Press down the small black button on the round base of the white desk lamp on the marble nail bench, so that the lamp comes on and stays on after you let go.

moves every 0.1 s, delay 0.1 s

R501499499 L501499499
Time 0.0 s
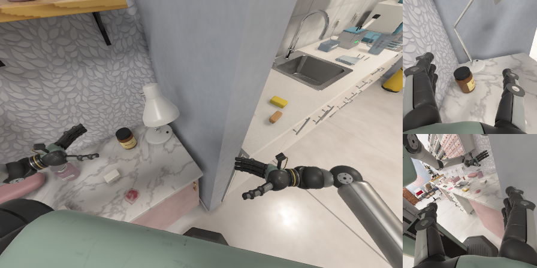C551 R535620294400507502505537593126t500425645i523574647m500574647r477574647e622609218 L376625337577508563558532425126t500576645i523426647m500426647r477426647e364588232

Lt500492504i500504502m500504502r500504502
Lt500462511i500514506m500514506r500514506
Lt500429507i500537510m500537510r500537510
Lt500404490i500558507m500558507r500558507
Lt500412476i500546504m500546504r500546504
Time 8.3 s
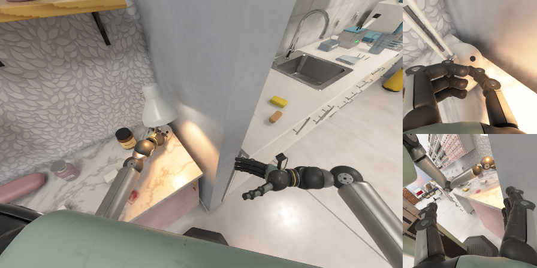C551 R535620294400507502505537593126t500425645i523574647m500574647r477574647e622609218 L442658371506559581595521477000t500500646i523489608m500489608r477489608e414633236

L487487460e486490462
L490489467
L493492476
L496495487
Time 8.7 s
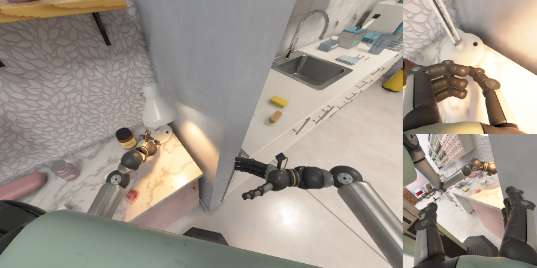C551 R535620294400507502505537593126t500425645i523574647m500574647r477574647e622609218 L437653356506559581595522477000t500500645i523489608m500489608r477489608e409629222

hold
L499500499
hold
hold
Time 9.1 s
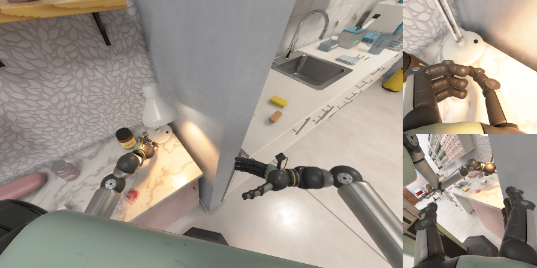C551 R535620294400507502505537593126t500425645i523574647m500574647r477574647e622609218 L436652354506559581595522477000t500500645i523489608m500489608r477489608e409629221

hold
Lt500503501i500499503m500500503r500499503
Lt500519506i500492519m500492519r500492519
Lt500540508i500469536m500470536r500469536
Lt500564501i500446534m500447534r500446534
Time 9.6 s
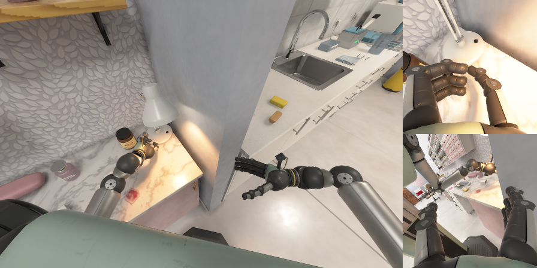C551 R535620294400507503505537593126t500425645i523574647m500574647r477574647e622609218 L436652354506559581595522477016t500514651i523480628m500480628r477480628e409629221

Lt500560495i500450520m500450520r500450520
hold
Lt500524492
Lt500511496i500493499m500493499r500493499
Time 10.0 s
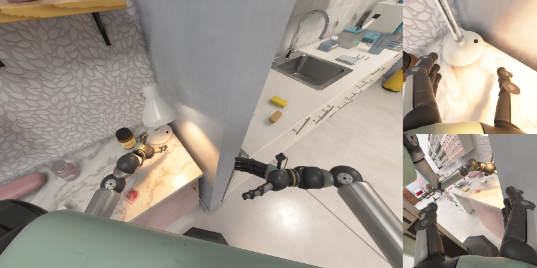C551 R535620294400507503505537593126t500425645i523574647m500574647r477574647e622609218 L436652354506559581595522477119t500569648i523432648m500432648r477432648e409629221

Li500495499m500495499r500495499
Lt500502499
hold
hold
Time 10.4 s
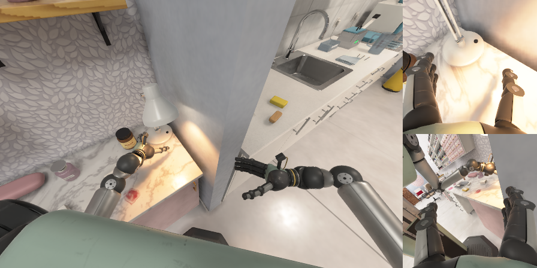C551 R535620294400507502505537593126t500425645i523574647m500574647r477574647e622609218 L436652354506559581595522477126t500575645i523426647m500426647r477426647e409629221

hold
hold
hold
hold
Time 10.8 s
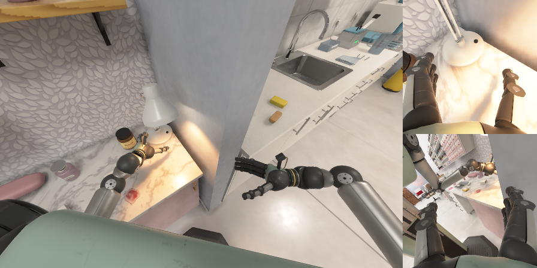C551 R535620294400507502505537593126t500425645i523574647m500574647r477574647e622609218 L436652354506559581595522477126t500575645i523426647m500426647r477426647e409629221

hold
hold
hold
hold
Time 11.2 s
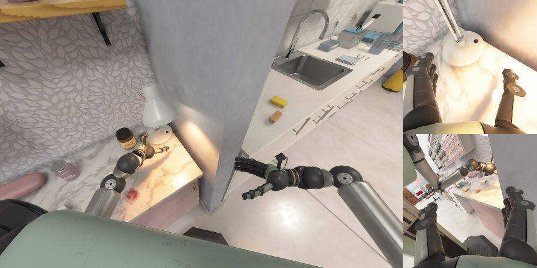C551 R535620294400507502505537593126t500425645i523574647m500574647r477574647e622609218 L436652354506559581595522477126t500575645i523426647m500426647r477426647e409629221

done
